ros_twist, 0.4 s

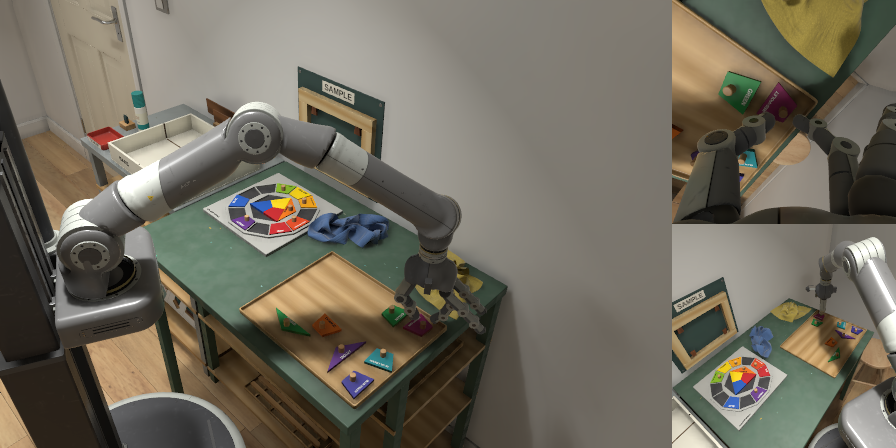R 722 -199 59, 2 -1 -100, 83 -56 2, 24, tips 0 -24 176, 30 125 157, 0 22 178, -30 124 157. Camera 187 -997 1009, 29 75 -60, 94 -35 2

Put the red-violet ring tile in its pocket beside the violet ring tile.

twist: {linear: {x: 0.000, y: 0.000, z: -0.040}, angular: {x: 0.00, y: 0.00, z: 0.00}}
gripper: {position: 0.017}
thumb: {thumb_x: 0.000, thumb_y: 0.005, thumb_z: 0.000}
index: {index_x: 0.000, index_y: 0.000, index_z: 0.000}
middle: {middle_x: 0.000, middle_y: -0.010, middle_z: -0.001}
ring: {ring_x: 0.000, ring_y: -0.003, ring_z: 0.003}
